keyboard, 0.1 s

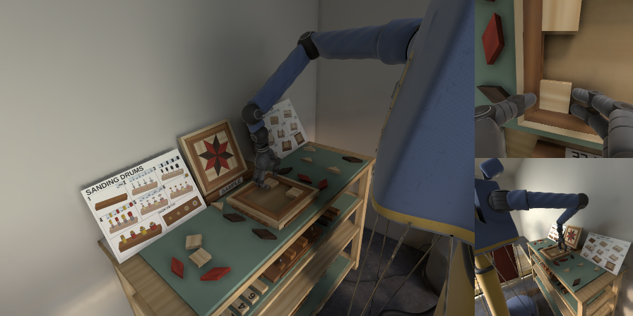R 83 720 1138, 13 98 14, -69 19 -70, 61, tips 0 -43 169, 15 41 170, -15 41 170. Camera 773, -5 46 89, 99 10 0

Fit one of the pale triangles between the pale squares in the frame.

> d3 r5 w4 x10 thumb 0 1 -1 index 0 0 -1 middle 0 0 -1
